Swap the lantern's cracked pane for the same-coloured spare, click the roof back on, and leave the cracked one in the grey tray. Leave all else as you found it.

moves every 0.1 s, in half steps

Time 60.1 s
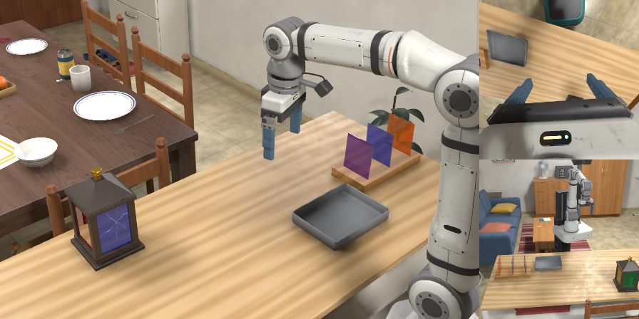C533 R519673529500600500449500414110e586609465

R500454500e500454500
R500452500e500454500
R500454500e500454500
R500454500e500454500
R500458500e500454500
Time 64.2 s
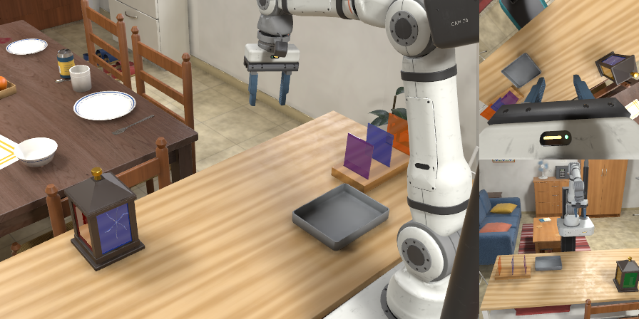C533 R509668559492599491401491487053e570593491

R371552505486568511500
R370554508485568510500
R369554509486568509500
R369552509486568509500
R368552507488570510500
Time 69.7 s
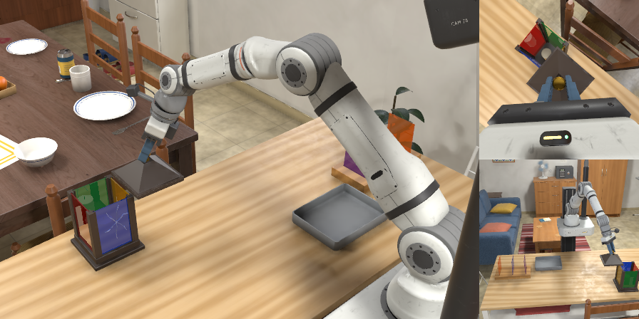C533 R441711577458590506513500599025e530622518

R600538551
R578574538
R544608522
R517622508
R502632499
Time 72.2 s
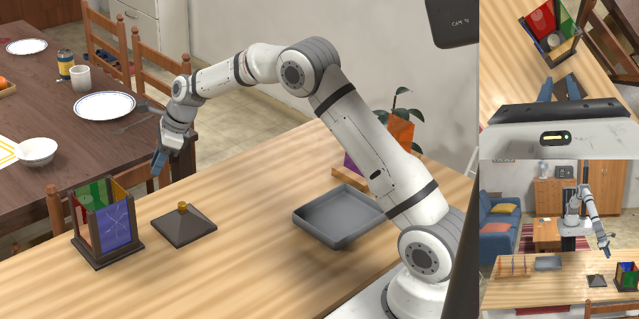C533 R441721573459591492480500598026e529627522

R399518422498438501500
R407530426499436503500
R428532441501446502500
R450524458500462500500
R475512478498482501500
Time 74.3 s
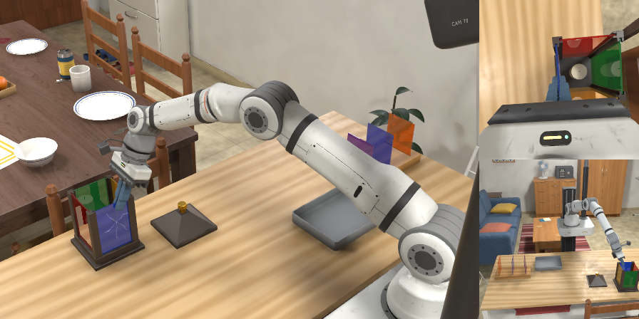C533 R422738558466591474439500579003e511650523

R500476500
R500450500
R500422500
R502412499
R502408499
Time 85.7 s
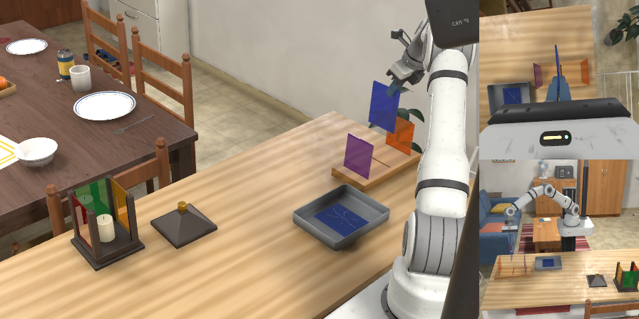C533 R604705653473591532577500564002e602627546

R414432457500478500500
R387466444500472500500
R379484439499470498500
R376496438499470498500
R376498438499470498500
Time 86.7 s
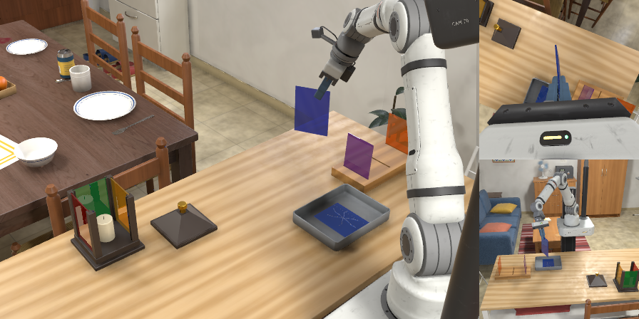C533 R546696623464592517538498592002e579608528

R378498437498472501500
R378496437498472501500
R378496437500470500500
R378498437500470500500
R378498437500470500500
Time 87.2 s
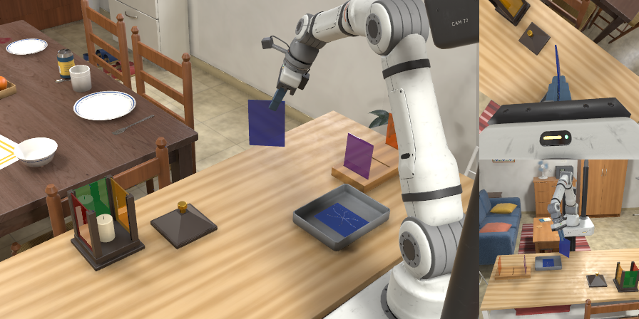C533 R515695607461592507514498599002e567607522

R378496437499472498500
R378496437499472498500
R378498437500470500500
R380498436500470500500
R380496436500470500500
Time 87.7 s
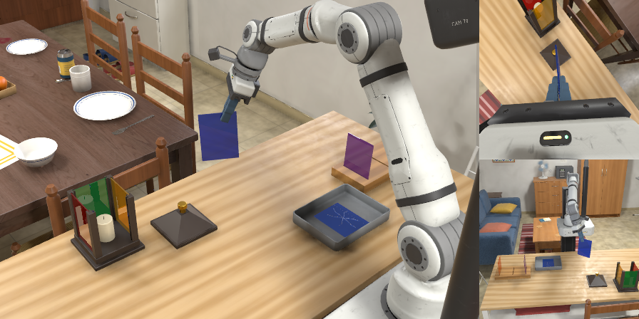C533 R484695591463593497488499599002e553609520

R380498436500472500500
R380498436498472501500
R381498438498472501500
R381496438500470500500
R380496436500470500500
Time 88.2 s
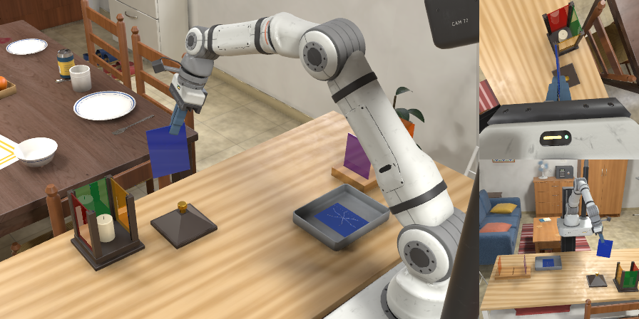C533 R454695575465593487463499593002e537618519

R380498436500472500500
R382500440499472498500
R391500443500474500500
R404504449500476500500
R435516465500484500500
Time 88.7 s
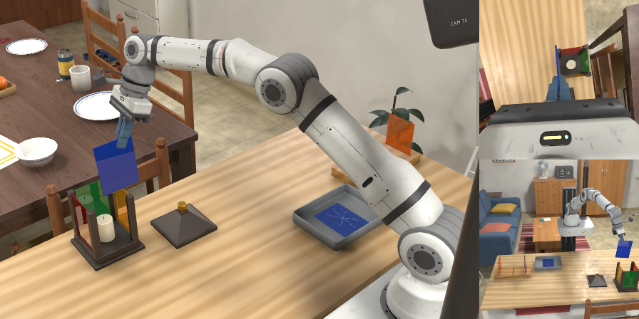C533 R425695560471593479442500581002e517635518

R465528482500492500500
R490520495
R499506498
hold
hold
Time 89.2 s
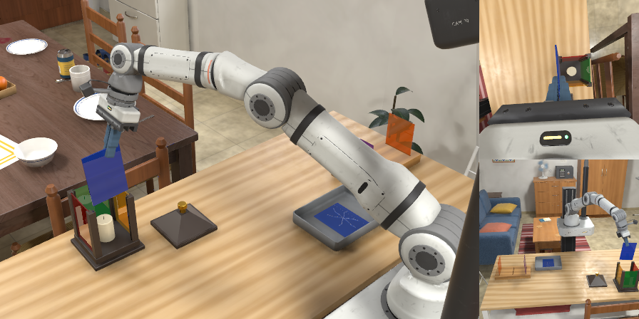C533 R420699558472593478439500579002e514641518

R501510502
R503518501
R502520499498500501500
R500514500
R498508497
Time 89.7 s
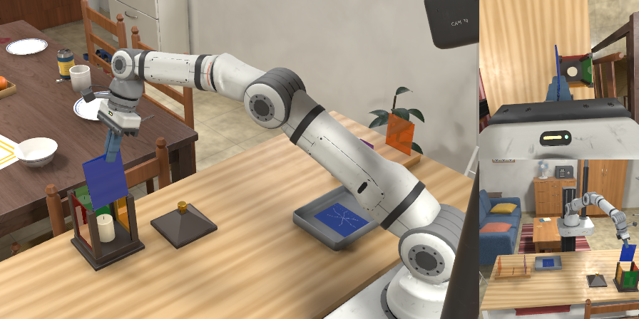C533 R420702558472593478439500579002e514641519

R495504496
R499506498498500504500
R505510504497500507500
R509512506494500509500
R510510505494500509500
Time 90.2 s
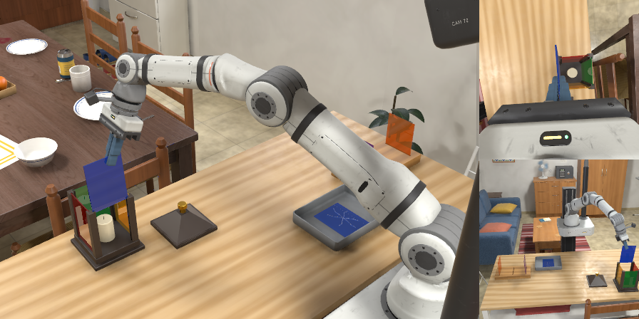C533 R421705558468592476439500579002e515640519

R508506505
hold
hold
hold
R500522500
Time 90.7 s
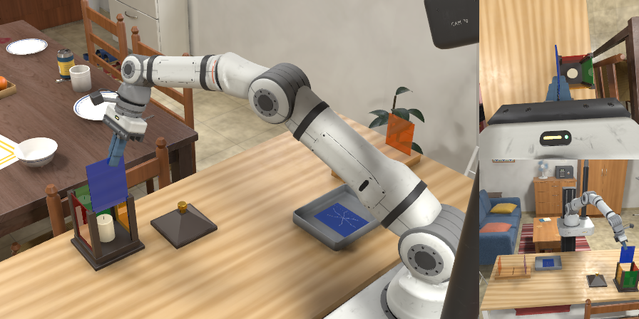C533 R422706559466590474439500579002e516639520

R500546500
R500568500
R500576500
R502580499
R500582500
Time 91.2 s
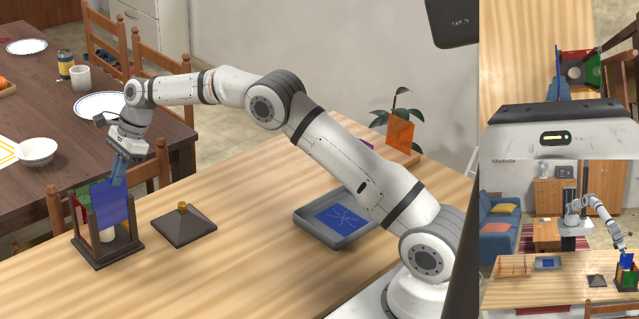C533 R422722559466590474439500579002e514644521

R500578500
R500570500
R500552500
R500534500
R500514500
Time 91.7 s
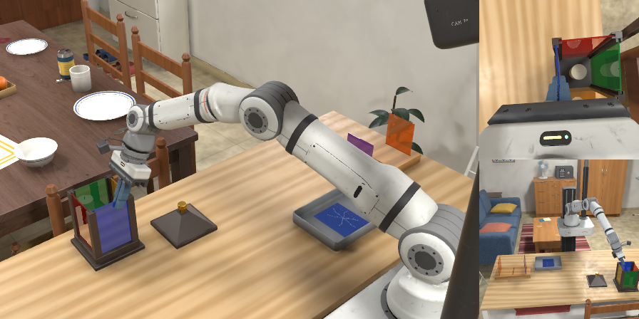C533 R421738558466591474439500579002e511651523

hold
R500502500
hold
R500502500500500500518
hold
hold
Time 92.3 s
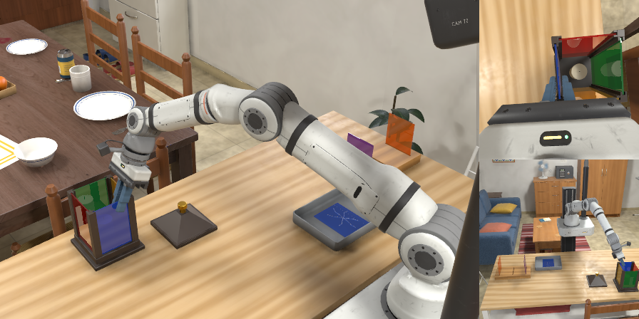C533 R421739559466591474439500579017e511651523

hold
hold
hold
R500478500
R504454502500500500528
R519434512500506500500
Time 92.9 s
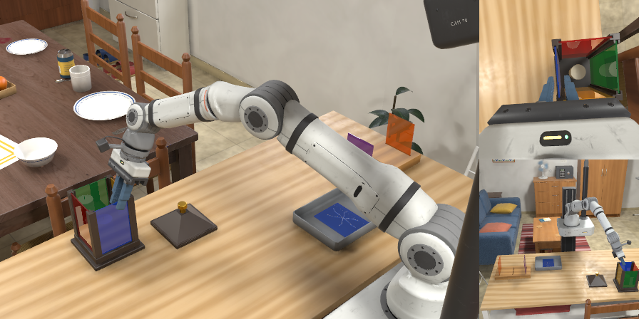C533 R421734559466591474439500579022e512649523

R541436524500514500500
R570458544500528500500
R594484559500538500500
R609500569499542498500
R610506570499542498500
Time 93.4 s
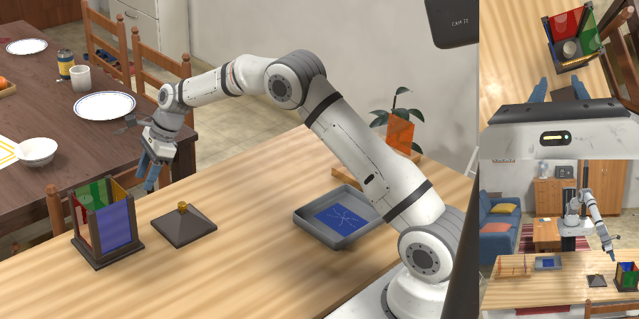C533 R440726570461590483461500592048e525633524

R606522568500546500500
R598544562500552500500
R575576548499552498500
R547594534501546497500
R522590517502534499500
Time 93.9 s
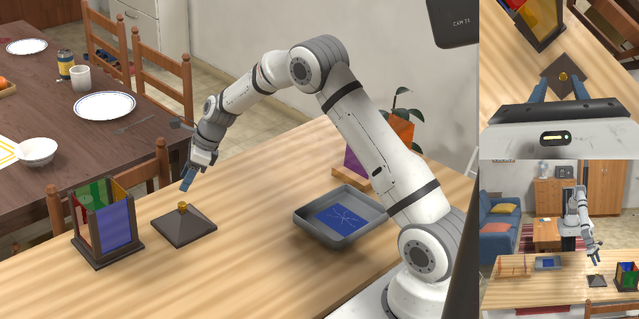C533 R461740584457590500502501600048e534629529

R509566506502524499500
R503534501
R500514500500504500500
hold
hold
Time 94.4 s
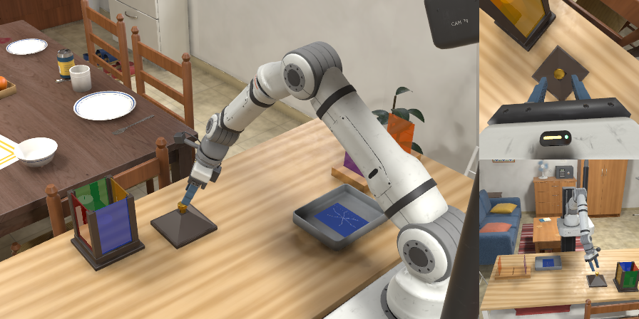C533 R462749585458591505513500599048e532633531

hold
hold
R494510499500500500494
R488522500
R484534501
R484536501
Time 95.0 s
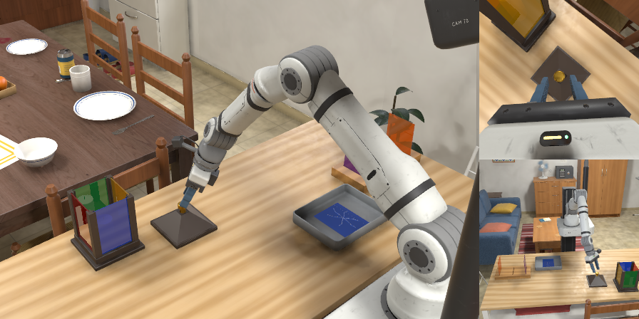C533 R460753585458591505513500599042e530636532

R486534500
R487528501
R491516501
hold
hold
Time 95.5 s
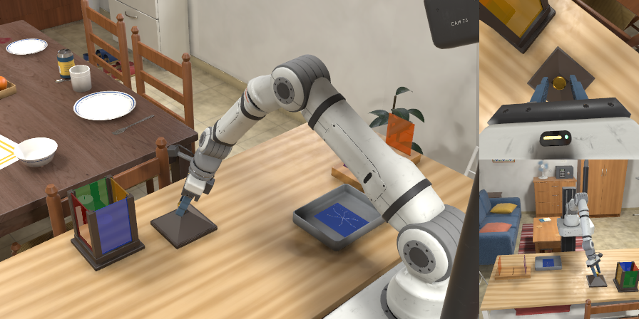C533 R458759585458591505513500599042e527641534

R500498500500500500460
R500500500500500500460
R500500500500500500460
R500498500500500500466
hold
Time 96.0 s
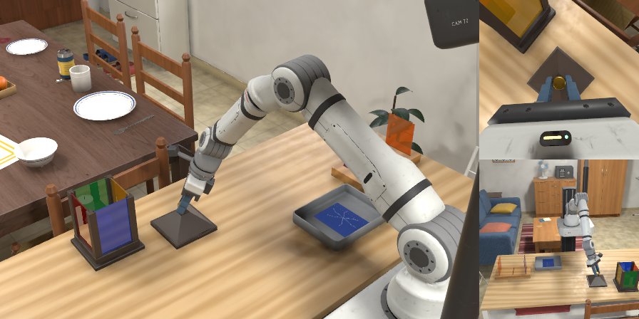C533 R458759585458591505513500599025e527641534

hold
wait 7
R502496499
hold
hold
hold
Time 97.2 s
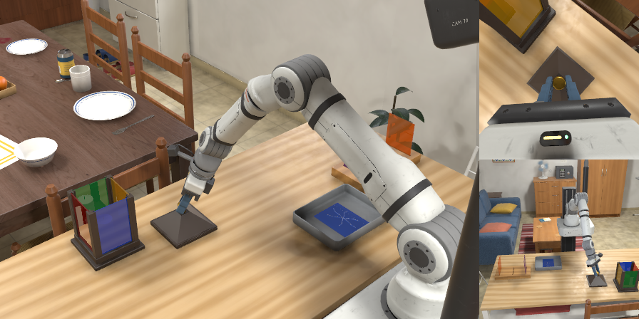C533 R458758585458591505513500599025e527641534

R500476500
R500450500
R500414500
R502392499
R502376499
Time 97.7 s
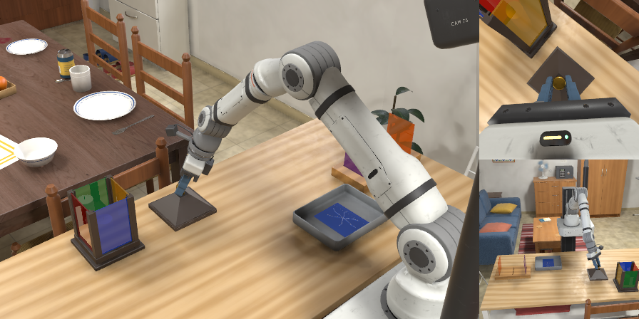C533 R458741585458591505513500599025e531632530

R502372499
R500370500
R493374497
R465396482
R431426465
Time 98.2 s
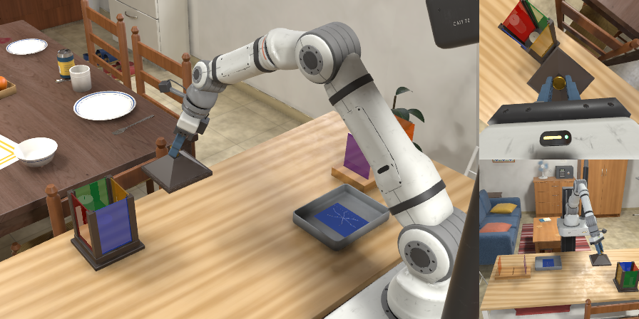C533 R454711583458591505513501599025e537619521

R404466452
R391494446
R389508444
R396508447
R417504458
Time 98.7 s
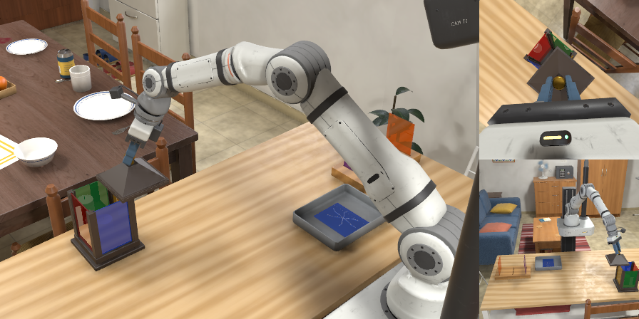C533 R427710570458591505513500599025e524626516

R442502468
R472500485
hold
hold
R503496501
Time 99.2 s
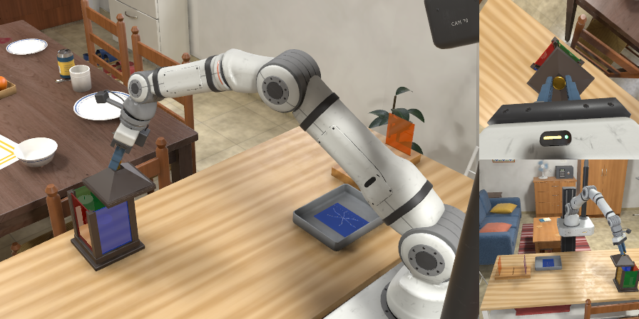C533 R421711567458591505513501599025e519630514

R497498499
R483500499
R467502500
R450504499
R444508497
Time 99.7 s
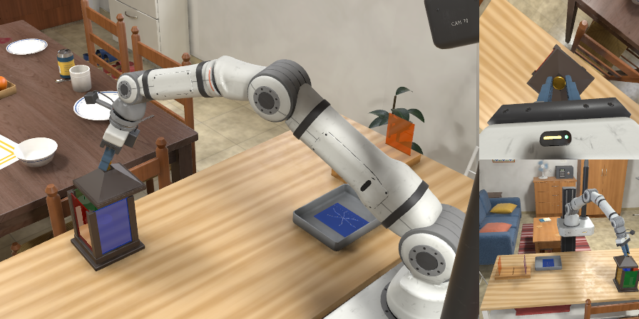C533 R414711567458591505513501599025e515635515

R456514497
R476518499
R491514501
R498510501
R502510499
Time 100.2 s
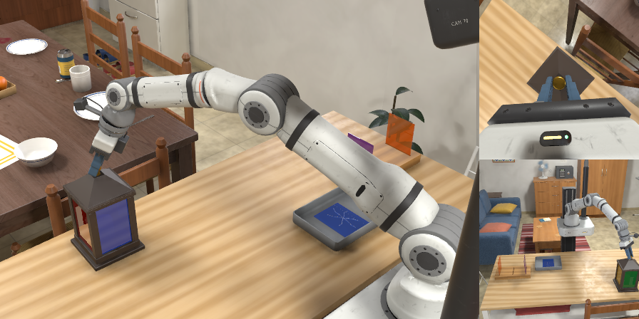C533 R409716567458591505513501599025e511643516

R502512499
R502510499
R500508500
R500504500
hold
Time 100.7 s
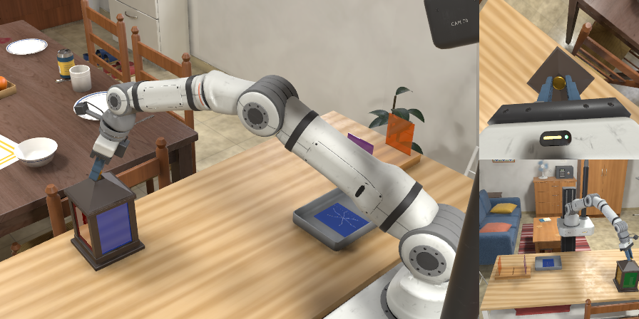C533 R409718567458591505513500599025e510644516

R502498499
R502498499500502500500
hold
hold
R498508501
R497518499
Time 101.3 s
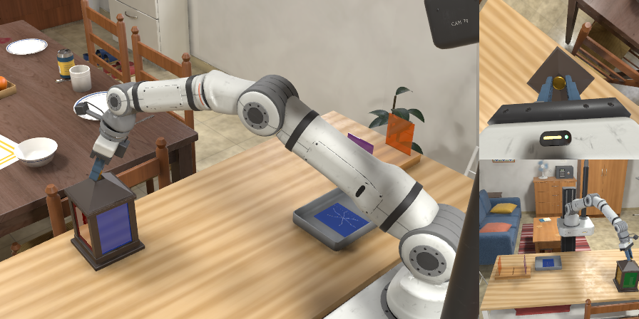C533 R409718567458590505513500599025e510644516

R496526500
R496532500
R496532500
hold
hold
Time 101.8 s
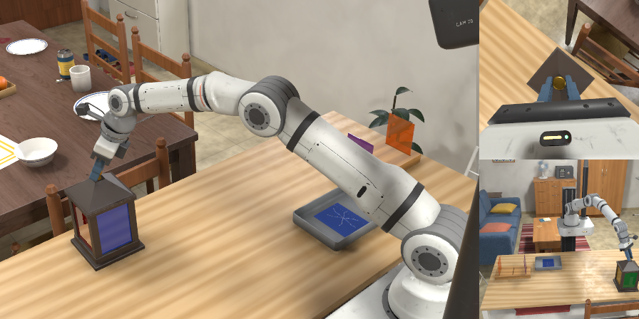C533 R409718567457590506514500599025e510644516

R497516499
R500504500
R502496499
R502494499
R502492499
hold
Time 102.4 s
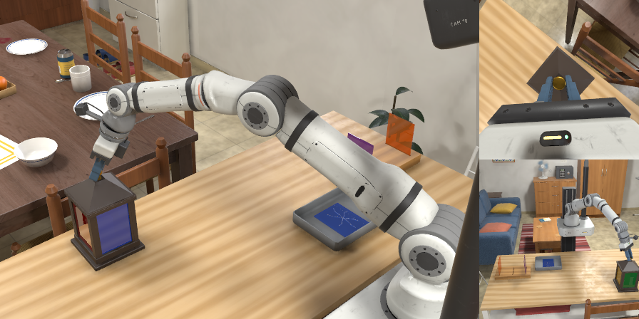C533 R409718567458591505514500599025e510644516

hold
R502494499
R502498499500500500523
hold
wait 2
R500502500
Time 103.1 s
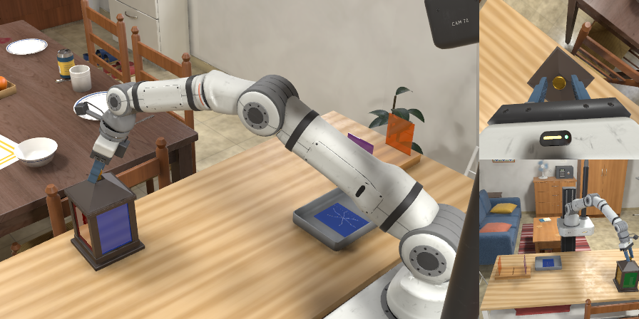C533 R409718567458591505514500599048e510644516

hold
R502496499
R509482499
R519460497
R535434495
R546418490
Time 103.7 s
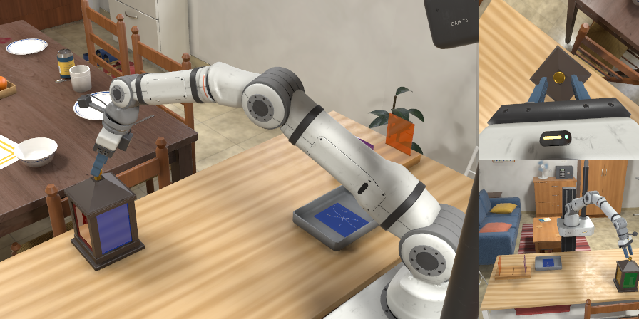C533 R412711566458591505514500599048e514637515

R557410485
R564412481
R558430483
R543450485
R521478492
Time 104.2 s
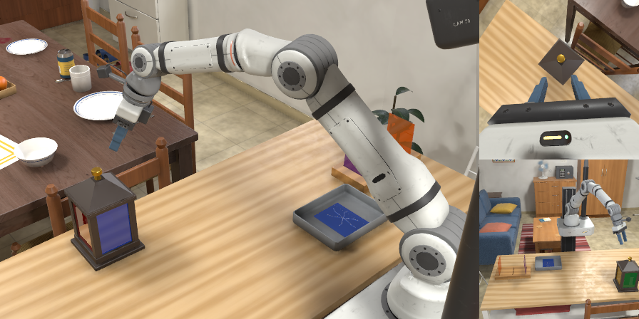C533 R426692563458590506514500599048e526620509

hold
R500500500
hold
hold
hold
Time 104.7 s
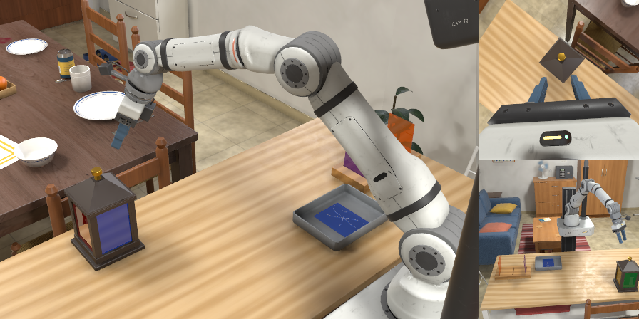C533 R427691562458591505514500599048e527619509

hold
hold
hold
hold
hold
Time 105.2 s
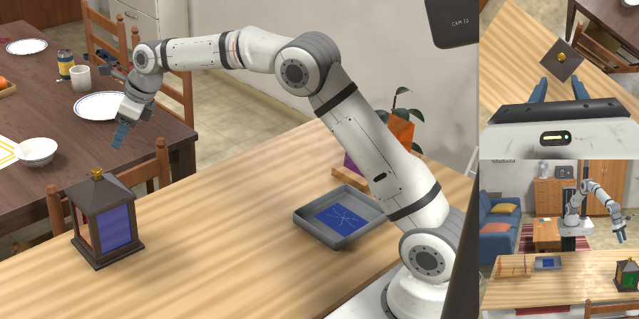C533 R427691562458591505514500599048e527619509

done
